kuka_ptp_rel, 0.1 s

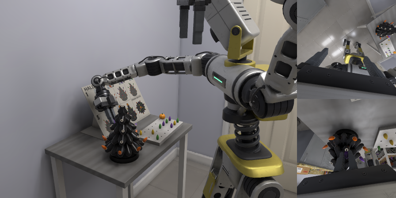R joints 81 46 -99 47 -50 94 -143, 483 -322 140, -31 55 -78, -68 -70 -22, 12. L joints -8 146 56 89 -28 113 -133, 280 195 591, 0 0 -100, 0 -100 0, 110. Torso joints 464. Base. Camera 480 864 669, -13 -93 -34, -99 14 0

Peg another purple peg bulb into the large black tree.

R: PTP_REL {A1 -0.26, A2 0.26, A3 0.01, A4 0.98, A5 -0.03, A6 -0.70, A7 0.40}
R: GRIP(0.4)
